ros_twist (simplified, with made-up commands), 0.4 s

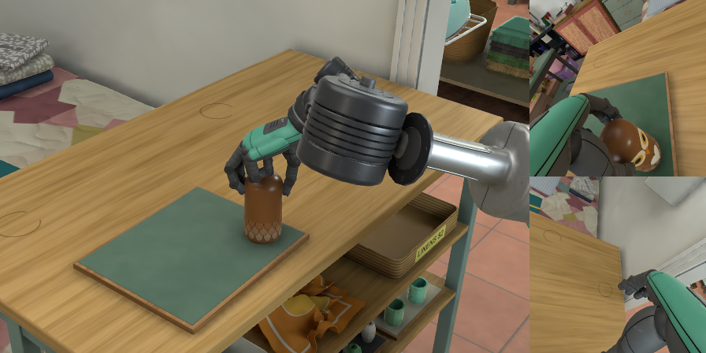R 590 13 357, 0 0 -100, 100 0 0, 96, tips 15 -12 123, 21 106 124, 4 106 125, -13 107 122, -28 104 102. L 464 408 107, 3 0 -100, -55 -84 -1, 53, tips 14 -15 124, 24 -82 125, 6 -82 124, -10 -42 56, -22 -42 51. Camera -470 881 753, 77 -39 -52, -44 -90 3

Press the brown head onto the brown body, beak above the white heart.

right_twist: {linear: {x: 0.001, y: -0.001, z: 0.000}, angular: {x: 0.00, y: 0.00, z: 0.00}}
right_gripper: {position: 0.096}
right_thumb: {thumb_x: 0.000, thumb_y: 0.000, thumb_z: 0.000}
right_index: {index_x: 0.000, index_y: 0.000, index_z: 0.000}
right_middle: {middle_x: 0.000, middle_y: 0.000, middle_z: 0.000}
right_ring: {ring_x: 0.000, ring_y: 0.000, ring_z: 0.000}
right_little: {little_x: 0.000, little_y: 0.000, little_z: 0.000}
left_twist: {linear: {x: 0.003, y: -0.002, z: 0.060}, angular: {x: 0.00, y: 0.00, z: 0.00}}
left_gripper: {position: 0.038}
left_thumb: {thumb_x: 0.000, thumb_y: 0.000, thumb_z: 0.000}
left_index: {index_x: 0.000, index_y: 0.000, index_z: 0.000}
left_middle: {middle_x: 0.000, middle_y: 0.000, middle_z: 0.000}
left_ring: {ring_x: 0.000, ring_y: 0.000, ring_z: 0.000}
left_little: {little_x: 0.000, little_y: 0.000, little_z: 0.000}
